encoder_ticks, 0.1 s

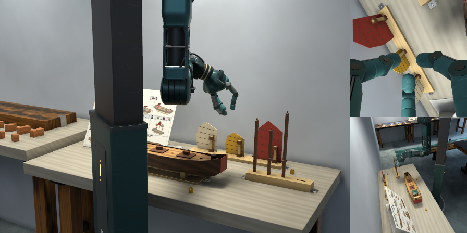R joints -59 -13 122 -62 -86 -97, 355 158 1002, 47 3 -88, -79 47 -40, 25, tips 0 -21 153, 18 10 153, -18 10 153. Torso joints 833. Base. Camera -515 -1277 1377, 41 88 -24, 91 -42 0
1381,1899,3434,1341,1064,946,25,0,-21,153,18,10,153,-18,10,153,833,0,0,2048

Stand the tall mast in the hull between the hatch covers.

1512,1962,3484,1411,1048,828,25,0,-21,153,18,10,153,-18,11,153,833,0,0,2048
